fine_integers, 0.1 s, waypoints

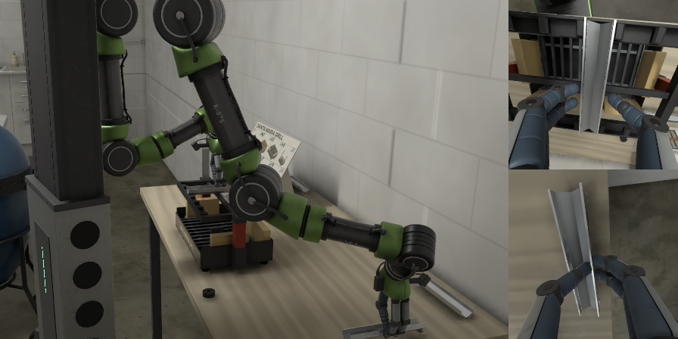R 443 -479 48, 0 0 -100, -27 -96 0, 0, tips 0 -9 145, 12 7 147, -12 7 147. L 424 247 212, -2 -8 -100, 27 96 -8, 42, tips 0 30 146, 12 -29 146, -12 -29 146. Base. Camera -461 -1259 728, 54 80 -26, 83 -56 2
44339,-47911,4834,31099,-4228,66,0,0,-913,14541,1152,690,14746,-1152,749,14668,42413,24728,21188,-4215,-31011,1219,4208,0,3021,14554,1151,-2880,14627,-1151,-2915,14641,0,0,0

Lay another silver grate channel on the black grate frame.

46845,-42368,11834,31109,-4274,-144,91,0,-6,14190,1152,-57,14396,-1151,105,14423,41314,30277,24188,-3038,-31412,2344,1959,0,1962,14508,1151,-1958,14632,-1151,-1966,14647,25,9,0
